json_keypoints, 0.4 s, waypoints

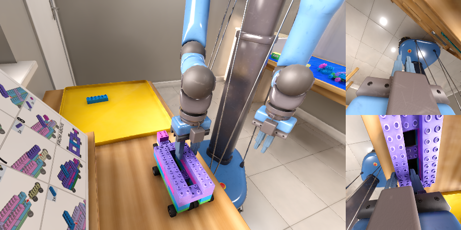R 479 110 86, 0 0 -100, 91 -41 0, 38. L 292 261 94, 0 0 -100, 0 -100 0, 12. Base. Camera 794 314 472, -63 -53 -57, -68 73 7
{"right": {"points": [478.2, 110.5, 206.0, 452.2, 122.0, 85.9, 504.9, 98.6, 86.1]}, "left": {"points": [292.1, 261.5, 213.8, 291.9, 245.4, 93.8, 292.0, 277.1, 93.8]}, "base": [0.0, 0.0, 0.000]}

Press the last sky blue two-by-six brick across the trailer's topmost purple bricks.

{"right": {"points": [478.4, 109.8, 212.8, 448.6, 122.9, 92.7, 508.6, 96.3, 92.9]}, "left": {"points": [292.1, 261.0, 213.7, 291.9, 245.0, 93.7, 292.0, 276.7, 93.7]}}
